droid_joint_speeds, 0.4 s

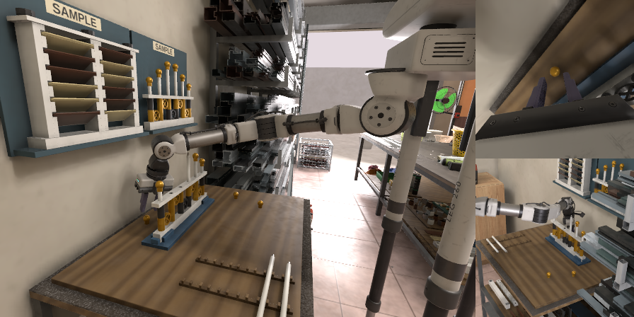R joints 30 80 -96 67 72 -68 -103, 924 46 80, 28 0 -96, -55 -82 -16, 34. Torso joints 645. Base. Camera 448 700 447, 24 -94 -24, -96 -26 4

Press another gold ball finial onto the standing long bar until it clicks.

[-0.02, -0.03, -0.01, -0.06, -0.01, 0.03, -0.02, 0.69, 0.000, 0.000, 0.000, 0.000]
